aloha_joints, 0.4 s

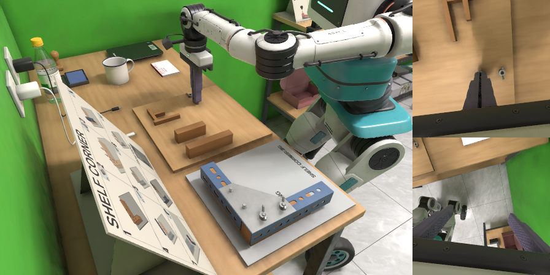R joints 147 71 -114 106 -64 114 -143, 349 -380 296, 0 0 -100, 0 -100 0, 128. L joints 81 4 -83 68 80 -93 86, 511 -15 37, 0 0 -100, 39 -92 0, 3. Torso joints 286. Base. Camera 570 831 548, -8 -77 -63, -99 11 0
[1.419, 0.068, -1.450, 1.179, 1.392, -1.615, 1.499, 0.02, 2.564, 1.237, -1.993, 1.850, -1.117, 1.986, -2.500, 1.00, 0.286, 0.000, 0.000, 0.000]

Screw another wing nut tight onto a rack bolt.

[1.469, 0.071, -1.409, 1.190, 1.421, -1.676, 1.513, 0.00, 2.564, 1.237, -1.993, 1.850, -1.117, 1.986, -2.499, 1.00, 0.286, 0.000, 0.000, 0.000]
